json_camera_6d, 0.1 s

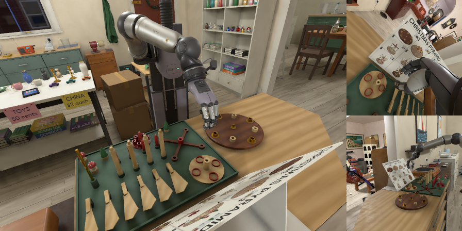R 98 11 476, 7 83 55, 34 50 -80, 29, tips 14 23 103, 18 63 105, 3 67 105, -10 70 102. Base. Camera 485, -7 -84 -54
{"arm": {"position": [0.098, 0.011, 0.476], "rotation": [0.939, -0.239, 0.247, 0.337, 0.499, -0.798], "gripper": 0.029, "thumb": [0.014, 0.023, 0.103], "index": [0.018, 0.063, 0.105], "middle": [0.003, 0.067, 0.105], "ring": [-0.010, 0.070, 0.102]}, "base": [0.000, 0.000, 0.000]}

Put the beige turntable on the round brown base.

{"arm": {"position": [0.108, 0.081, 0.507], "rotation": [0.917, -0.270, 0.295, 0.393, 0.474, -0.788], "gripper": 0.047, "thumb": [0.013, 0.009, 0.104], "index": [0.018, 0.069, 0.106], "middle": [0.003, 0.070, 0.105], "ring": [-0.010, 0.070, 0.102]}, "base": [0.000, 0.000, 0.000]}
